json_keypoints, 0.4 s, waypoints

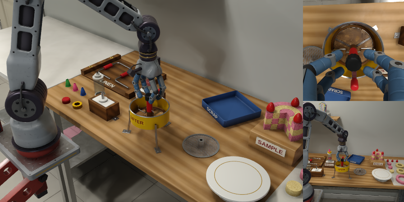R 631 -256 180, 0 1 -100, -1 100 1, 37, tips 18 -26 146, 18 26 147, -18 26 147, -18 -27 147. Camera -123 -1047 853, 59 61 -54, 71 -71 -2
{"arm": {"points": [631.0, -257.0, 300.2, 631.3, -284.7, 180.0, 630.9, -227.8, 180.4], "thumb": [18.5, -26.5, 146.5], "index": [18.4, 26.4, 146.8], "middle": [-18.4, 26.3, 146.7], "ring": [-18.4, -26.5, 147.0]}}

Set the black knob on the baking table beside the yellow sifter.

{"arm": {"points": [630.9, -256.8, 301.1, 611.3, -277.1, 180.9, 643.3, -229.3, 181.4], "thumb": [18.5, -26.2, 146.5], "index": [18.4, 26.4, 146.7], "middle": [-18.4, 26.4, 146.7]}}
